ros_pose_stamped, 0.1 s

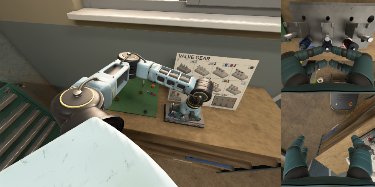R 374 -264 304, 0 0 -100, 0 100 0, 112, tips 19 -66 131, 19 66 131, -19 66 131, -19 -66 131. L 431 112 66, 1 0 -100, 65 -76 1, 13, tips 19 13 107, 19 -16 107, -19 -10 107, -19 10 107. Base. Head 51 50. Camera 98 58 566, 40 50 -77, 78 -63 0
right_pose: {position: {x: 0.3741, y: -0.2639, z: 0.3045}, orientation: {x: 0.000, y: -1.000, z: -0.001, w: 0.000}}
right_gripper: {position: 0.1117}
right_thumb: {thumb_x: 0.0186, thumb_y: -0.0658, thumb_z: 0.1312}
right_index: {index_x: 0.0186, index_y: 0.0657, index_z: 0.1312}
right_middle: {middle_x: -0.0186, middle_y: 0.0657, middle_z: 0.1312}
right_ring: {ring_x: -0.0186, ring_y: -0.0657, ring_z: 0.1312}
left_pose: {position: {x: 0.4313, y: 0.1122, z: 0.0655}, orientation: {x: 0.938, y: 0.346, z: 0.006, w: 0.000}}
left_gripper: {position: 0.0132}
left_thumb: {thumb_x: 0.0186, thumb_y: 0.0130, thumb_z: 0.1071}
left_index: {index_x: 0.0186, index_y: -0.0164, index_z: 0.1067}
left_middle: {middle_x: -0.0186, middle_y: -0.0099, middle_z: 0.1067}
left_ring: {ring_x: -0.0186, ring_y: 0.0098, ring_z: 0.1068}
base: {forward: 0.0000, left: 0.0000, turn_left: 0.000}
head: {pan: 0.889, tilt: 0.875}

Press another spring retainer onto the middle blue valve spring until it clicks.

right_pose: {position: {x: 0.3754, y: -0.2635, z: 0.3045}, orientation: {x: 0.000, y: -1.000, z: -0.001, w: 0.001}}
left_pose: {position: {x: 0.4298, y: 0.1127, z: 0.0496}, orientation: {x: 0.938, y: 0.346, z: -0.002, w: 0.000}}
left_gripper: {position: 0.0000}
left_thumb: {thumb_x: 0.0186, thumb_y: 0.0105, thumb_z: 0.1074}
left_index: {index_x: 0.0186, index_y: -0.0099, index_z: 0.1056}
left_middle: {middle_x: -0.0186, middle_y: -0.0102, middle_z: 0.1069}
left_ring: {ring_x: -0.0186, ring_y: 0.0101, ring_z: 0.1070}
base: {forward: 0.0000, left: -0.0001, turn_left: 0.000}
